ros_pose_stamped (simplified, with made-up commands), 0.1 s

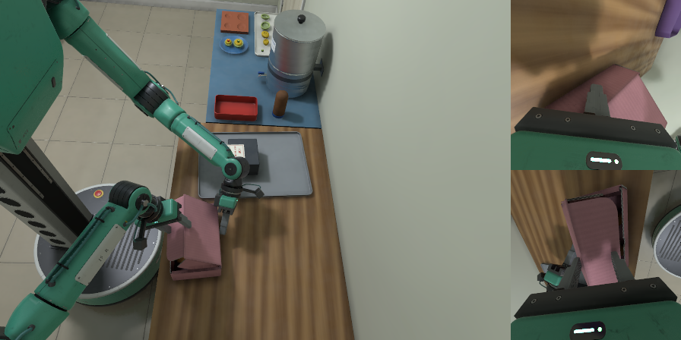R 489 -154 166, 40 11 -91, -88 -22 -42, 54. L 611 -100 53, -6 -74 -68, -5 -67 74, 0. Base. Camera 673 -495 1043, 1 55 -84, 99 12 9
right_pose: {position: {x: 0.4888, y: -0.1544, z: 0.1655}, orientation: {x: -0.771, y: 0.600, z: -0.128, w: 0.169}}
right_gripper: {position: 0.0539}
left_pose: {position: {x: 0.6105, y: -0.1000, z: 0.0531}, orientation: {x: 0.915, y: -0.033, z: -0.016, w: 0.403}}
left_gripper: {position: 0.0000}
base: {forward: 0.0000, left: 0.0000, turn_left: 0.000}

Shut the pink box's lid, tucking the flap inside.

right_pose: {position: {x: 0.4932, y: -0.1531, z: 0.1507}, orientation: {x: -0.771, y: 0.600, z: -0.128, w: 0.170}}
right_gripper: {position: 0.0498}
left_pose: {position: {x: 0.6104, y: -0.1002, z: 0.0527}, orientation: {x: 0.915, y: -0.033, z: -0.016, w: 0.403}}
base: {forward: -0.0001, left: 0.0001, turn_left: 0.000}
